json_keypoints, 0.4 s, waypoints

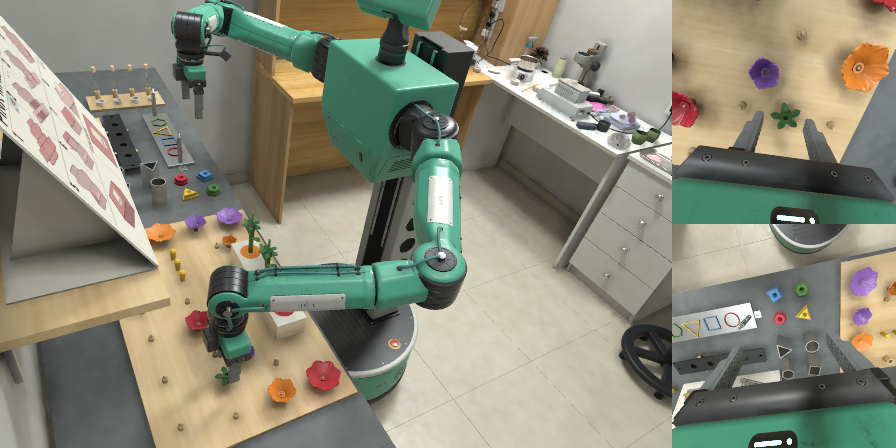R 496 -264 267, 0 0 -100, 2 100 0, 110. L 652 436 63, -1 0 -100, 1 100 0, 54. Base. Camera 881 1002 922, -47 -63 -62, -86 50 15
{"right": {"points": [496.2, -263.9, 387.0, 495.2, -328.7, 266.9, 497.4, -198.7, 267.1]}, "left": {"points": [652.9, 436.0, 183.5, 652.2, 472.8, 63.5, 651.3, 399.1, 63.5]}, "base": [0.0, 0.0, 0.000]}

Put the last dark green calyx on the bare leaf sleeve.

{"right": {"points": [495.9, -264.3, 387.1, 495.0, -329.0, 267.0, 497.2, -199.1, 267.3]}, "left": {"points": [654.3, 436.9, 181.5, 654.3, 474.3, 61.7, 653.3, 400.6, 61.4]}, "base": [-0.1, 0.0, 0.000]}
